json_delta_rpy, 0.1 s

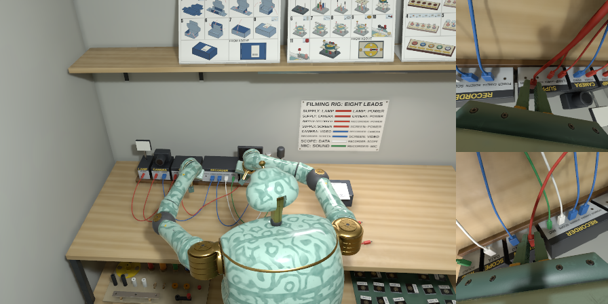R 713 -13 102, 52 8 -85, 28 92 26, 11. L 783 235 103, 69 0 -72, 28 92 26, 11. Base. Camera -730 269 1262, 82 -12 -57, -17 -98 -4

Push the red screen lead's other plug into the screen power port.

{"right": {"position": {"x": 2.6, "y": -1.2, "z": -8.1}, "rotation": {"roll": -0.5, "pitch": 0.0, "yaw": 0.4}, "grip": 0.00}, "left": {"position": {"x": 2.0, "y": -0.6, "z": -9.0}, "grip": 0.00}}
